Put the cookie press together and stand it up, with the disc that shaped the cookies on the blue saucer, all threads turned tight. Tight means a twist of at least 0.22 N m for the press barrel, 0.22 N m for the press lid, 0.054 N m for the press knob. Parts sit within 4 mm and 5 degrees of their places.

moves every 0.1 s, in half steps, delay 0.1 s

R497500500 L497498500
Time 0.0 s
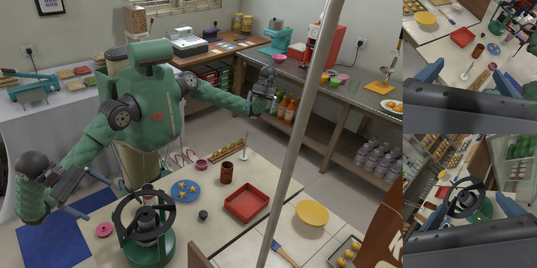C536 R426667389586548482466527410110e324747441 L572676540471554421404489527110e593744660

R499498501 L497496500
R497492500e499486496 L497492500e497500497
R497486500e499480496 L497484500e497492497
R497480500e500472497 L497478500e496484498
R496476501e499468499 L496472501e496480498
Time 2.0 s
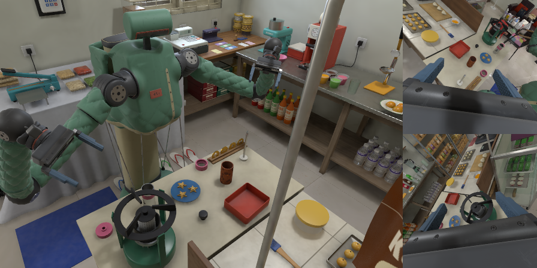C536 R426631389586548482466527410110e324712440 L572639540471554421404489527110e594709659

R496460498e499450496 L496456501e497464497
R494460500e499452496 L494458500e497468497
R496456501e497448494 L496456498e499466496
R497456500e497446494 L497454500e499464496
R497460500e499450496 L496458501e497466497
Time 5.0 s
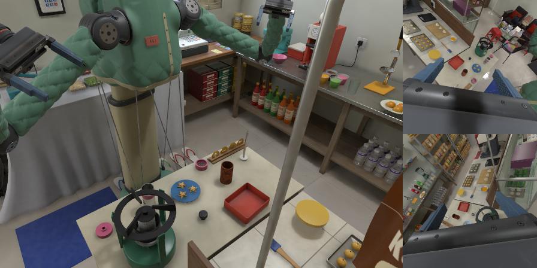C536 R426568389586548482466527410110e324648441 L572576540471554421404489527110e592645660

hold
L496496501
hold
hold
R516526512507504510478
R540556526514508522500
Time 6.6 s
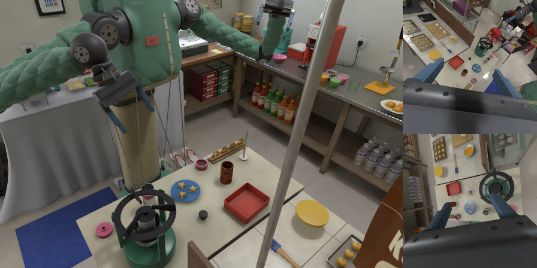C536 R458611412549586485430529435088e314616434 L572576540471554421404489527110e593644660

R518546529508510506500e543496470
R518540526507510505500e548512470
R521538527507510505500e558536469
R528550537510512505500
R537570553514516506500e595600471
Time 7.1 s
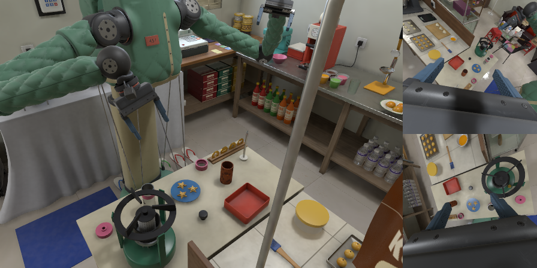C536 R466623421542590486421529445088e319610428 L572576540471554421404489527110e593644660

R543584563515520508500e605612476
R546588569515522508500e610620485
R546588572517524507500
R543588574517524507500
R539586576517524507500
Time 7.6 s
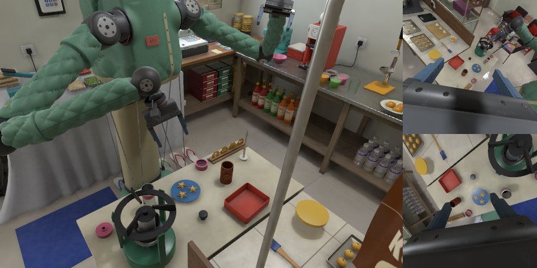C536 R479646438534594492410529467088e340635425 L573576540471554421404489527110e593644660

R536586578518524505500
R537586580518524505500
R535584581518522508500
R533584581518522508500
R530584581518524508500
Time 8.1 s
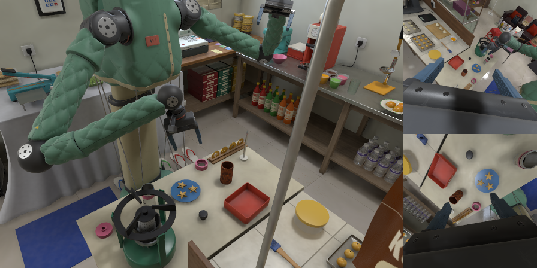C536 R491669460526596501404526492088e358659431 L572576540471554421404489527110e593644660

R528582582519524510500
R525582585521522511500
R525584588519522512500
R522584585518520514500
R521584583518520514500
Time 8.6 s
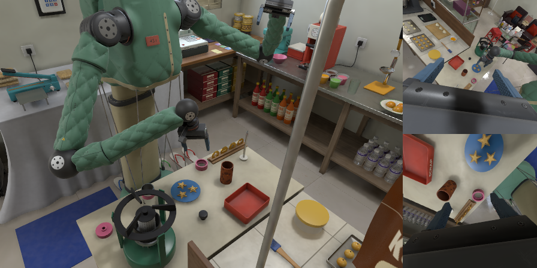C536 R499692483518597514403515517088e371680446 L572576540471554421404489527110e593644660

R518590583519518515500
R513588574515516514500
R509588564511512512500
R506578548508508509500
R504562531
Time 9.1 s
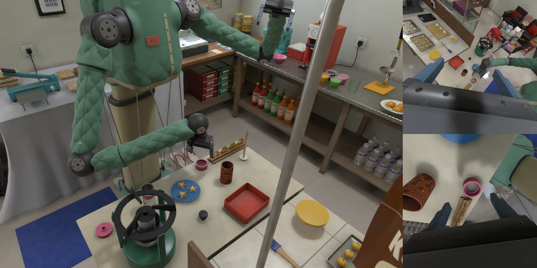C536 R504717503508596525405499532088e378695463 L572576540471554421404489527110e593644659

R501538516503502500500
R497516506
R499502501500500500500
hold
hold
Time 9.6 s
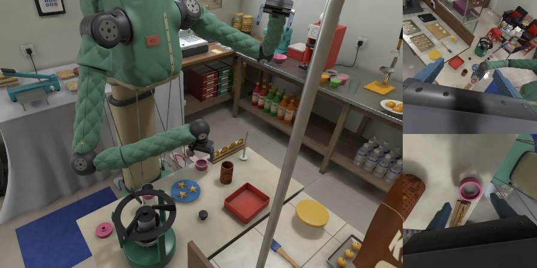C536 R504724507507596527406497533088e378698467 L572576540471554421404489527110e593644659

hold
R496498498
R494496500
hold
hold
hold
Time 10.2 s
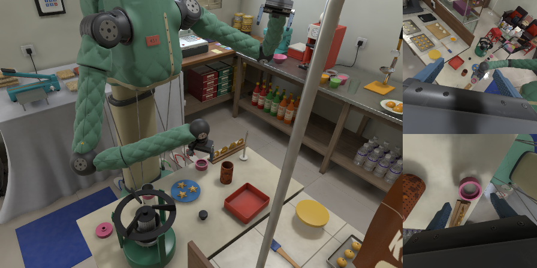C536 R504724507507596527406497533088e378698467 L572576540471554421404489527110e593644659

R496522501
R496542504
R495548507
R497542508
R497536508
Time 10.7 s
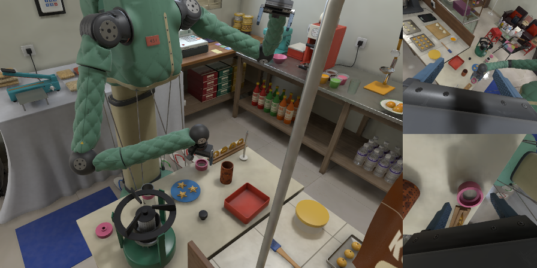C536 R504732508507596527406497533088e377699469 L572576540471554421404489527110e593644659

R498532507
R500518506
hold
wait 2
R497500500500500500470
hold
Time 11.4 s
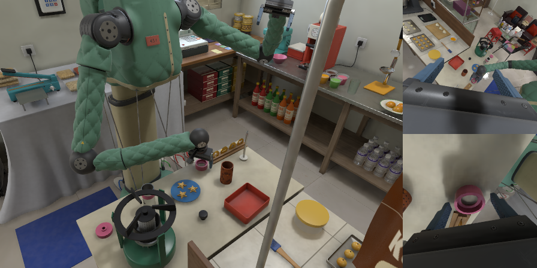C536 R504737509507596527406497533088e376700471 L572576540471554421404489527110e593644659

hold
hold
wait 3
R497498500500500500493
R497498500500500500504
hold
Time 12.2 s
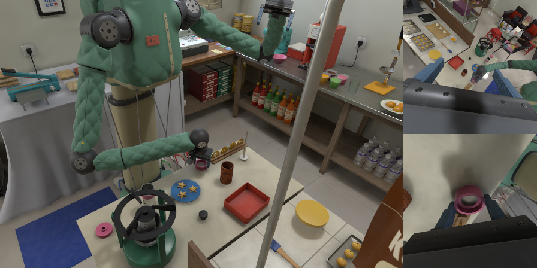C536 R504737509506596527406497533062e376700471 L572576540471554421404489527110e593644659

hold
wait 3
R499482499
R502464496497500500500
R516454485487498498500
R535454479476498497500
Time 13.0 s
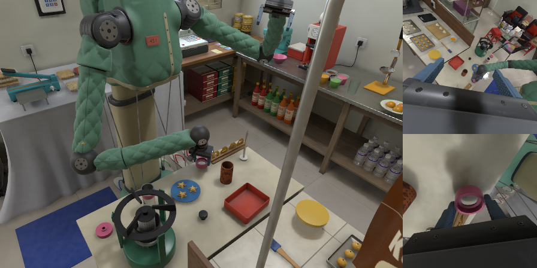C536 R505733508507597525406498533062e377699470 L572576540471554421404489527110e593644659

R556456482470502497500e599476451
R574460490473510494500e618458431
R589470503489518494500e616478471
R597484521506526495500e605514527
R605496527517532495500
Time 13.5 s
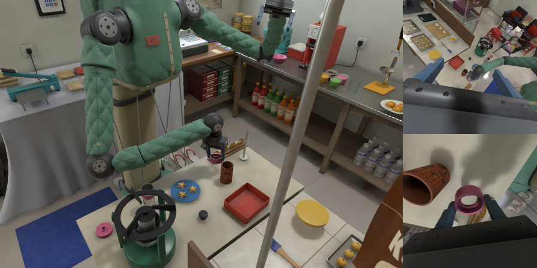C536 R524723506511599507409507541062e398694459 L573576540471554421404489527110e593644659

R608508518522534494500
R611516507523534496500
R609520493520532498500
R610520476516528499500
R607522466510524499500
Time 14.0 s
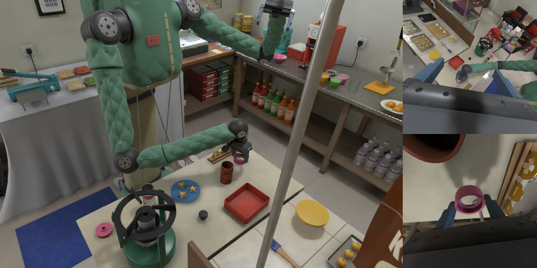C536 R555727508517596520426499567062e420700474 L572576540471554421404489527110e593644659

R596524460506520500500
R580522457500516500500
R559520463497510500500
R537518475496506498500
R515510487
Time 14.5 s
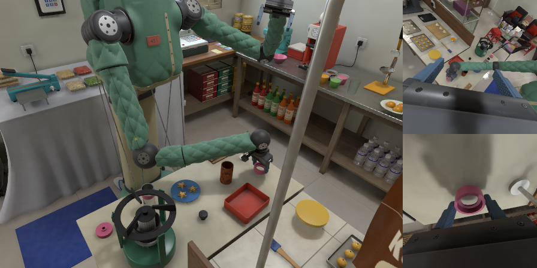C536 R577733499519596520436496577062e439697478 L573576540471554421404489527110e593644659

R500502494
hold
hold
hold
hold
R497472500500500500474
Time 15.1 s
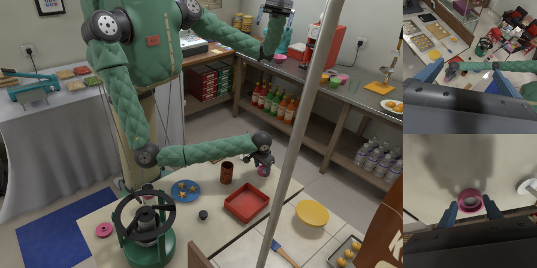C536 R579734498520596519437497578056e441696479 L572576540471554421404489527110e593644659

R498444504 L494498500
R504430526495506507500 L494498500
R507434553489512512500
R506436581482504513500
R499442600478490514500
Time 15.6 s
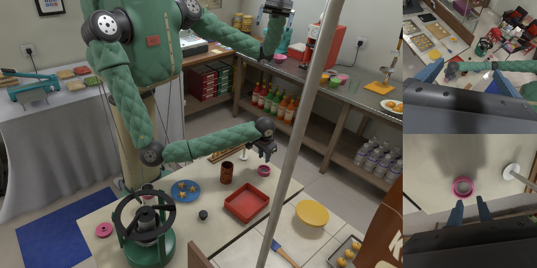C536 R580720505515598513441498581030e447694479 L572576540471554421404489527110e593644660

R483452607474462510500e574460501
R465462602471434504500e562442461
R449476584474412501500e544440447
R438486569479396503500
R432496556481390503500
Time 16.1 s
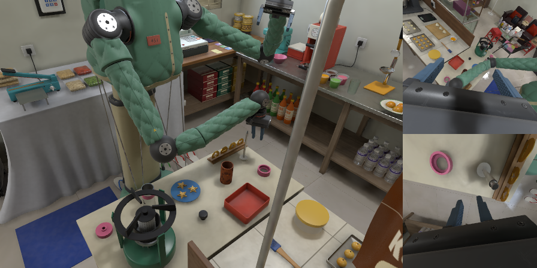C536 R572710532508599493408510537030e459684474 L572576540471554421404489527110e593644659

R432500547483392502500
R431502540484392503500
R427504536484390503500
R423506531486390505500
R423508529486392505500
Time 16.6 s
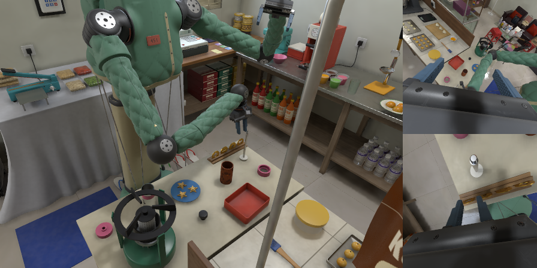C536 R554711543516598489420506440030e460671458 L572576540471554421404489527110e593644659

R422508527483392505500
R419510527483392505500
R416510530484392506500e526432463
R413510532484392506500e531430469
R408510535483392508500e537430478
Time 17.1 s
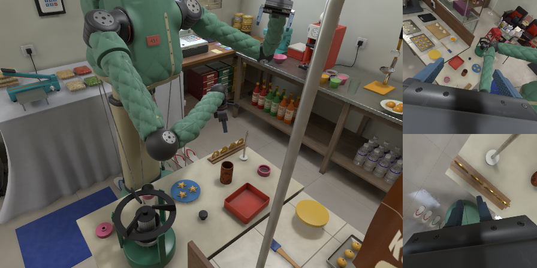C536 R533713551522597492509490401030e463654444 L572576540471554421404489527110e593644659

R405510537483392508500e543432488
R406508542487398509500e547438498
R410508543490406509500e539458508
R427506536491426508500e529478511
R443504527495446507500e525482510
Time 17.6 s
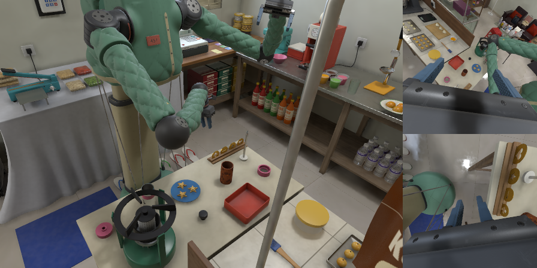C536 R509716562520598498585482450030e473638442 L572576540471554421404489527110e593644659

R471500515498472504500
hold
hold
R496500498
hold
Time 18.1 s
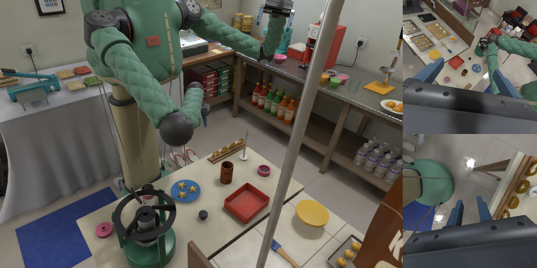C536 R504716564518598500593483467030e476636443 L572576540471554421404489527110e593644659

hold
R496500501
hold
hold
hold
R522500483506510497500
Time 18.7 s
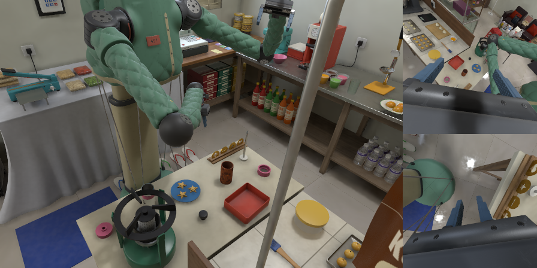C536 R504716564518598500593483466030e476636443 L572576540471554421404489527110e593644659

R551500464512522495500
R572500449515530492500
R583502439517534492500e450496462
R585500437520536495500e454496466
R587498438521536497500e457502474
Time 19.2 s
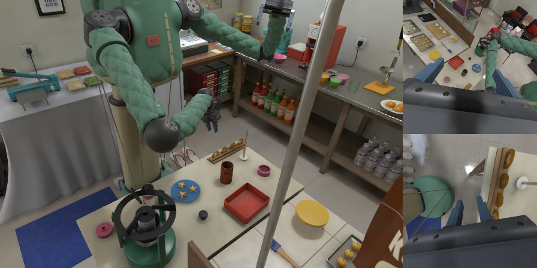C536 R521717552523597507581485443030e465636435 L572576540471554421404489527110e593644659

R581500443523534501500e464506481
R571500450521530503500e474508489
R550504466517522501500e486508496
R534506478511514501500e496510501
R516504488506506500500
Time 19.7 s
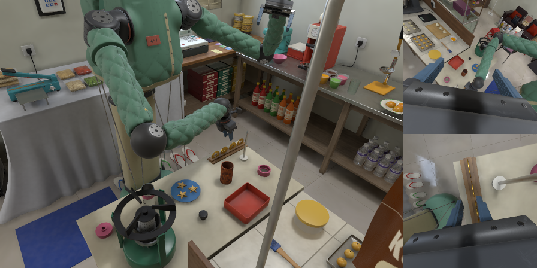C536 R540718539525595518563499422030e455637429 L572576540471554421404489527110e593644660

hold
hold
hold
R501518504
R505536509
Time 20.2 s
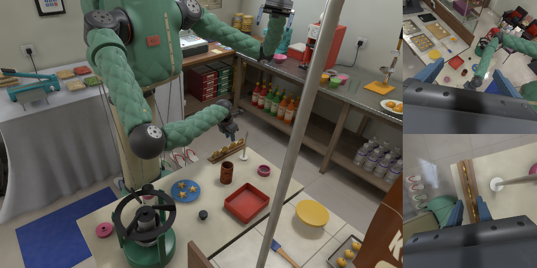C536 R542718539525595520562500421030e454638429 L572576540471554421404489527110e593644659

R507538510
R507530507
R504526504
R503522506
hold
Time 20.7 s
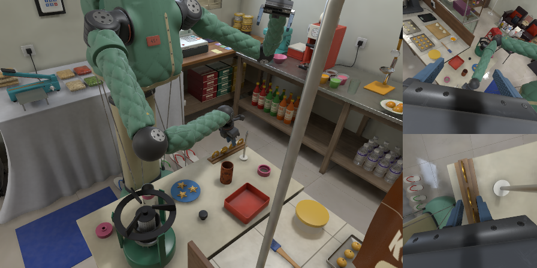C536 R544728540525595520562500421030e455644432 L572576540471554421404489527110e593644659

R499502501
hold
hold
R496498501500500500470
hold
hold
R497500500
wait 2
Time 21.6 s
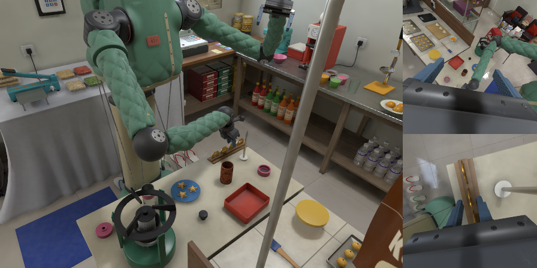C536 R544729541525595519562500421030e455645433 L572576540471554421404489527110e593644659

hold
hold
hold
hold
R497478500e518484502
R497458500500498500500
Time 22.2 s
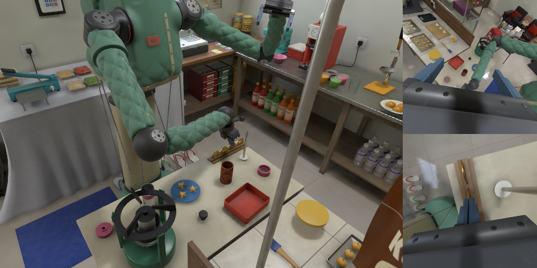C536 R544729541525595520562500421001e455645433 L572576540471554421404489527110e593644659

R499446493494490497500
R501446480489476494500
R504456459479448489500
R508472434468424483500e532398476
R510488416463408482500e532384476
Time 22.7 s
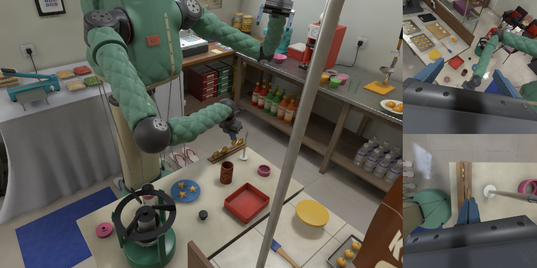C536 R546716534526595515581487443001e458632428 L572576540471554421404489527110e593644659

R515500403463404482500e525390480
R531506402470418479500e509418483
R550508406482434471500e495448486
R572510422495452461500
R587510438507466454500
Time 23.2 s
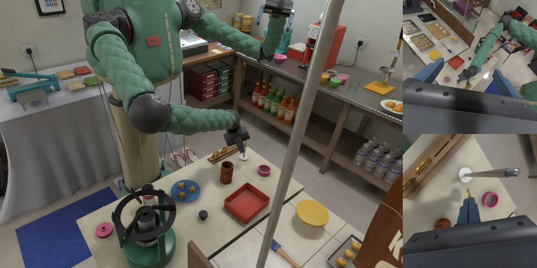C536 R556717510539591513590460517001e459606421 L572576540471554421404489527110e593644659

R589514452511476452500
R584516465512482454500
R562520479508488464500
R540522488504492475500
R519514497504496486500
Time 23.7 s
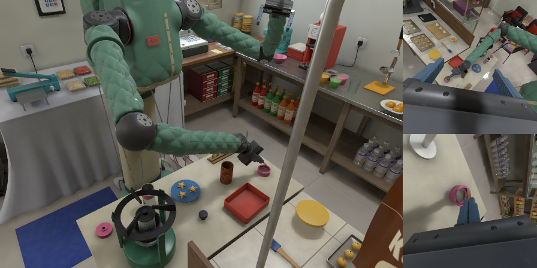C536 R577722499565570530564428528001e448621419 L572576540471554421404489527110e593644660

hold
hold
hold
R497514503
R500528503e522528521
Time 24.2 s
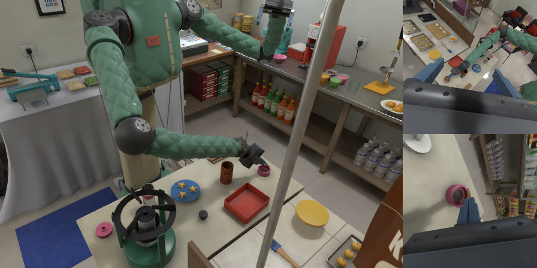C536 R579723498568567531561426528001e446627420 L572576540471554421404489527110e593644660

R500530503e519530521
R500524503
R503516503
R501510504
R498504504
